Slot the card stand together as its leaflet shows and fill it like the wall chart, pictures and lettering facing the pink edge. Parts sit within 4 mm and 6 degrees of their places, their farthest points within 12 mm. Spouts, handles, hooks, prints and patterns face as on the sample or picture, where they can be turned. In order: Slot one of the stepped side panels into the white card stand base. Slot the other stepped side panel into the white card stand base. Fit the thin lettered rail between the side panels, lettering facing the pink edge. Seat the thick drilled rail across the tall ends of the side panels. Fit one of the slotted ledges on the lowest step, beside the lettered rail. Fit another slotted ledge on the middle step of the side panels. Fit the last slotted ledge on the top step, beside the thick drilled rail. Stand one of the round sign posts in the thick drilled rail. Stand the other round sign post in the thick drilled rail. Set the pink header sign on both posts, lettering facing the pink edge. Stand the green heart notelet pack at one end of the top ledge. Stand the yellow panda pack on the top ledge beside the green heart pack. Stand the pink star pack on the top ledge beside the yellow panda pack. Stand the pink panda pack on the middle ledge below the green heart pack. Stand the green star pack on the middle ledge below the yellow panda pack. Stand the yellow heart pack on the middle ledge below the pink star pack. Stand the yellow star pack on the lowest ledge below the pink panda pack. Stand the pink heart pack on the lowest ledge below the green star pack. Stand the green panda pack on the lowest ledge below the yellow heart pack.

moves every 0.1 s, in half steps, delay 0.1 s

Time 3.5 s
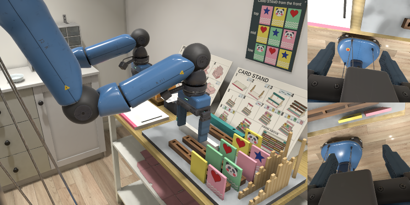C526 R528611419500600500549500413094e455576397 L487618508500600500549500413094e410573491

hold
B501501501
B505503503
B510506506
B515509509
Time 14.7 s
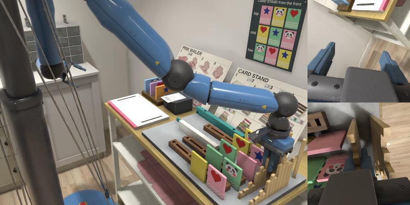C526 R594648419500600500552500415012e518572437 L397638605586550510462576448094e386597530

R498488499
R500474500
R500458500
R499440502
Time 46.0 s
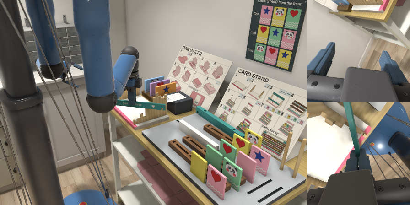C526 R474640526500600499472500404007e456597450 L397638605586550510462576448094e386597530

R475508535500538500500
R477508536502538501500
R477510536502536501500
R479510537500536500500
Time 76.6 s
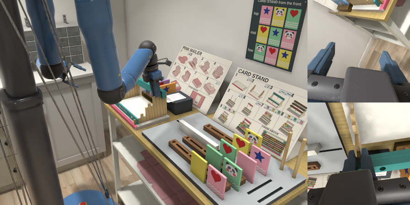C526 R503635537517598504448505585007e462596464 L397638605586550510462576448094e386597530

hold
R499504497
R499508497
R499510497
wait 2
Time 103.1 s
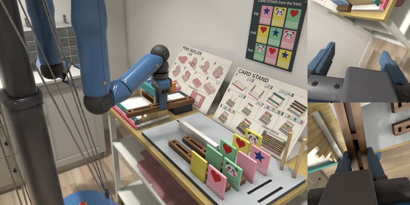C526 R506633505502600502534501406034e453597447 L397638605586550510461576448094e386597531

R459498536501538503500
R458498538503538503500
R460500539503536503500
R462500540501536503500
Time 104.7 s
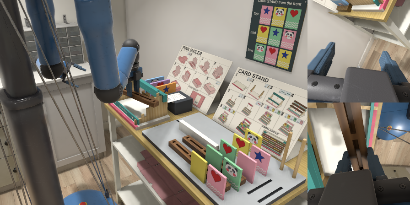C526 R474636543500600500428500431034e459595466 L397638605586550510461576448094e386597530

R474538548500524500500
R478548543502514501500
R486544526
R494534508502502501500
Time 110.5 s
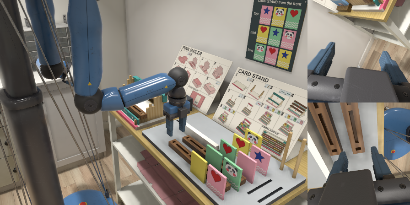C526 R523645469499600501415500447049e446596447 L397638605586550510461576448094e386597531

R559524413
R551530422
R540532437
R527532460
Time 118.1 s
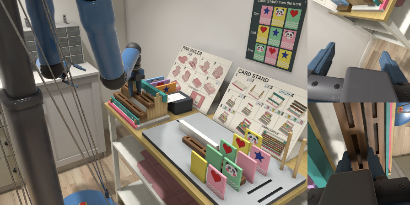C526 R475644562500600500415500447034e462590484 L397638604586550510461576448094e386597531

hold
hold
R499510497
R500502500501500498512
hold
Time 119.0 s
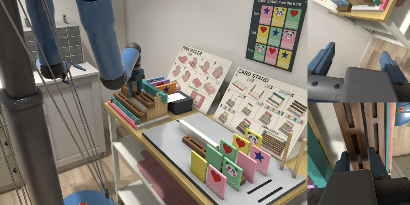C526 R475644562500600500415500447046e462590484 L397638605586550510461576448094e386597531

R500496500
R500484500
R501468498
R503452493
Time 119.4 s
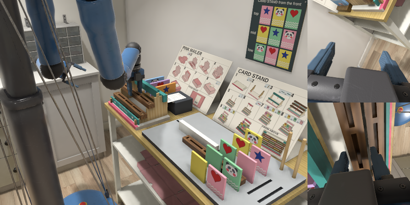C526 R475644562500600500415500447046e462590484 L397638605586550510461576448094e386597531

R507446479
R518454455503500499500
R529468432505500498497
R536484415
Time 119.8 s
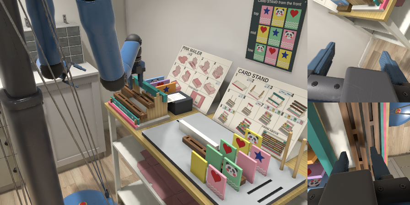C526 R477632557501600501415501447046e462592480 L397638605586550510461576448094e386597531

R541494409
R545502406
R547510407501500498497 L500500500
R548512410499500497500
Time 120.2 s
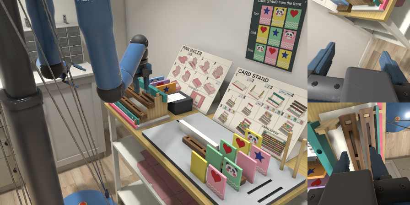C526 R486630538501600503415502447043e461596464 L397638604586550510461576448094e386597531

R549512410
R553514412
R555514413496502500500
R555514413
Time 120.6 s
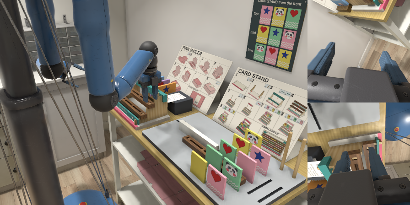C526 R497633518502600503415503447040e456597450 L397638605586550510461576448094e386597530

R557514414495500502500
R560514415
R564512417
R565514420
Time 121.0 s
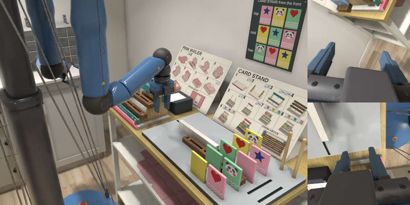C526 R510636499500600501415500448040e452597447 L397638605586550510461576448094e386597530

R567514421
R569514421
R570514422
R573514426
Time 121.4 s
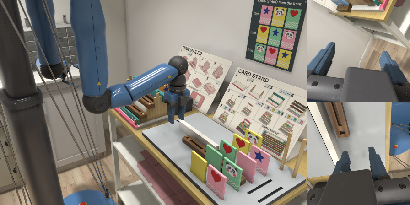C526 R522638483500600501415500448040e453597449 L397638605586550510461576448094e386597530

R575516426
R576520429
R574524433498502499500
R565528444
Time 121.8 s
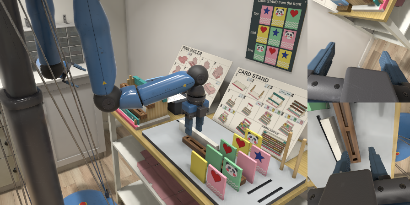C526 R540642465500600501415500448040e462597451 L397638605586550510461576448094e386597530

R551530455498500499500
R535528472
R519524487
R507514494
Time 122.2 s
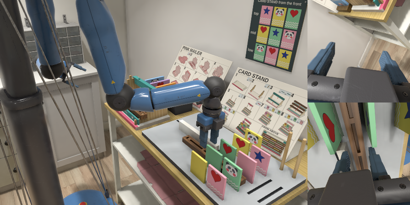C526 R551649455499600500414500448040e472595451 L397638604586550510461576448094e386597530

R501504498
hold
hold
hold
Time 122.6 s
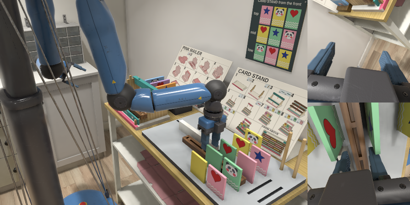C526 R552651454500600500414500448040e472595451 L397638605586550510461576448094e386597530

R498504499
R496508498
R496508498
R498508499
R498510499
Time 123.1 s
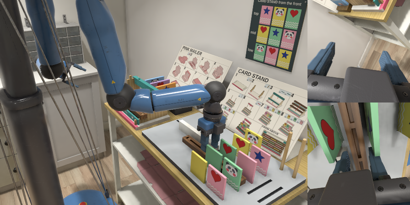C526 R552652454500600500414500448040e472595451 L397638605586550510461576448094e386597530

R500510500
R500508500
R500508500
R500510500
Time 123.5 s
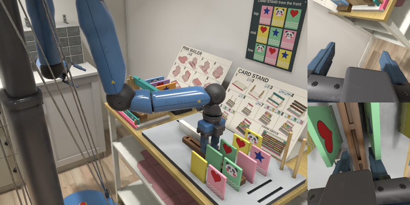C526 R552654454500600500414500448040e472595451 L397638605586550510461576448094e386597530

R500510500
R500508500
R500508500
R500510500
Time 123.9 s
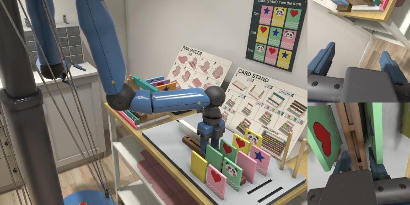C526 R552656454500600500414500448040e472595451 L397638605586550510461576448094e386597530

R500508500
R502506501
R504502502
R505500502
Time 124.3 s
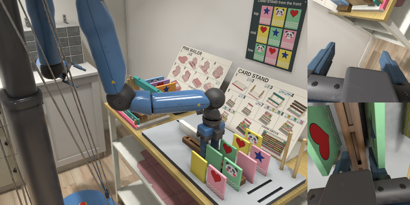C526 R552658454500600500414500448040e472595451 L397638605586550510461576448094e386597530

R506500505
R506500505
R507498503
hold
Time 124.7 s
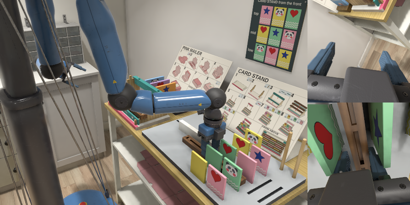C526 R553659455500600500414500448040e473595451 L397638605586550510461576448094e386597530

R496500498
R493500497
R494500495
R495502496
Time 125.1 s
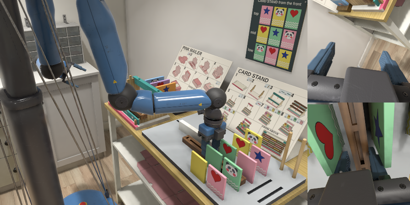C526 R553658454500600500414500448040e473595451 L397638605586550510461576448094e386597530

R498506499
R500510500
R500510500
R500508500
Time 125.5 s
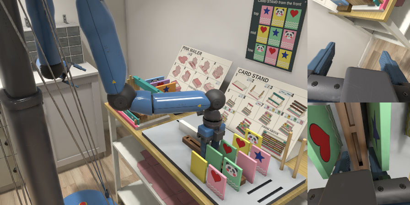C526 R552660454500600500414500448040e473595451 L397638605586550510461576448094e386597530

R500508500
R500506500
hold
R500500500
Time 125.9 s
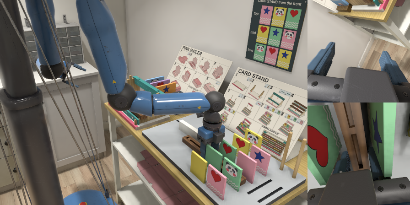C526 R552662454500600500414500448040e473595451 L397638605586550510461576448094e386597530

hold
R500500500500500500488
hold
hold
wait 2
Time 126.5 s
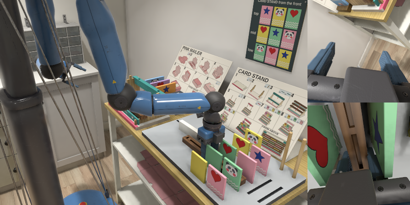C526 R552662454500600500414500448035e473595451 L397638605586550510461576448094e386597530

R500492500
R500480500500500500490
R499464502
R498446504
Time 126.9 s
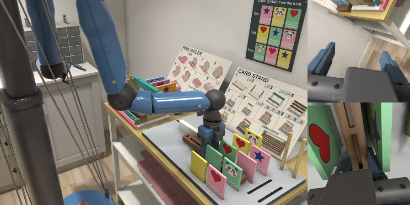C526 R552659454500600500414500448034e472595451 L397638605586550510461576448094e386597530

R492430512
R485416524
R477414542500500496500
R467422558501500492500
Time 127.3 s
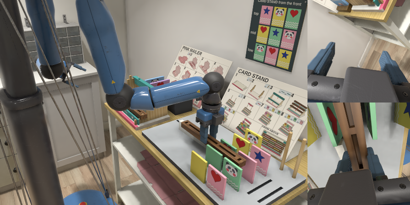C526 R551645457501600500414500448034e471596451 L397638604586550510461576448094e386597530

R460438570502500490500
R455452579504500491500
R452464586505500494500
R449474589506498496500
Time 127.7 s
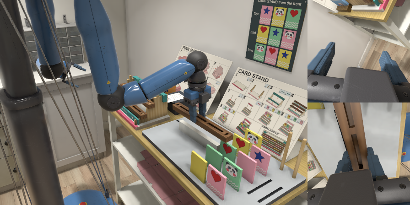C526 R541629474509600502415508448034e464596452 L397638605586550510461576448094e386597530

R449482589506498496500
R448486591508500497500
R447488592507500499500
R447488592506498501500
